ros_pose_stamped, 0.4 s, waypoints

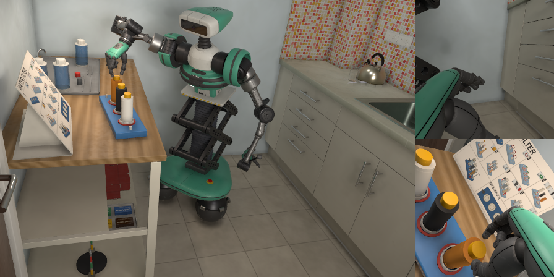R 594 -174 1015, 1 -3 -100, 99 -13 1, 23, tips 15 20 124, 15 73 125, 6 43 72, -10 41 63, -22 40 56. L -112 350 433, -77 32 -55, 60 63 -48, 96, tips 15 12 123, 21 -106 124, 4 -106 125, -13 -107 122, -28 -104 102. Base. Camera 1761 850 1532, -80 -37 -47, -47 88 12
right_pose: {position: {x: 0.5942, y: -0.1739, z: 1.0154}, orientation: {x: 0.752, y: 0.659, z: -0.005, w: 0.014}}
right_gripper: {position: 0.0231}
right_thumb: {thumb_x: 0.0148, thumb_y: 0.0201, thumb_z: 0.1239}
right_index: {index_x: 0.0149, index_y: 0.0730, index_z: 0.1252}
right_middle: {middle_x: 0.0063, middle_y: 0.0434, middle_z: 0.0721}
right_ring: {ring_x: -0.0102, ring_y: 0.0407, ring_z: 0.0626}
right_little: {little_x: -0.0216, little_y: 0.0402, little_z: 0.0557}
left_pose: {position: {x: -0.1120, y: 0.3503, z: 0.4332}, orientation: {x: -0.424, y: -0.772, z: 0.054, w: 0.471}}
left_gripper: {position: 0.0960}
left_thumb: {thumb_x: 0.0151, thumb_y: 0.0120, thumb_z: 0.1231}
left_index: {index_x: 0.0211, index_y: -0.1057, index_z: 0.1242}
left_middle: {middle_x: 0.0040, middle_y: -0.1062, middle_z: 0.1253}
left_ring: {ring_x: -0.0125, ring_y: -0.1069, ring_z: 0.1215}
left_little: {little_x: -0.0281, little_y: -0.1044, little_z: 0.1022}
base: {forward: 0.0000, left: 0.0000, turn_left: 0.000}

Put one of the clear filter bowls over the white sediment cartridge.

right_pose: {position: {x: 0.5936, y: -0.1741, z: 1.0216}, orientation: {x: 0.752, y: 0.659, z: -0.006, w: 0.015}}
right_gripper: {position: 0.0233}
right_thumb: {thumb_x: 0.0151, thumb_y: 0.0204, thumb_z: 0.1239}
right_index: {index_x: 0.0148, index_y: 0.0729, index_z: 0.1252}
right_middle: {middle_x: 0.0063, middle_y: 0.0436, middle_z: 0.0736}
right_ring: {ring_x: -0.0102, ring_y: 0.0407, ring_z: 0.0652}
right_little: {little_x: -0.0218, little_y: 0.0400, little_z: 0.0592}
left_pose: {position: {x: -0.1122, y: 0.3504, z: 0.4330}, orientation: {x: -0.424, y: -0.772, z: 0.054, w: 0.471}}
base: {forward: -0.0001, left: -0.0001, turn_left: 0.000}
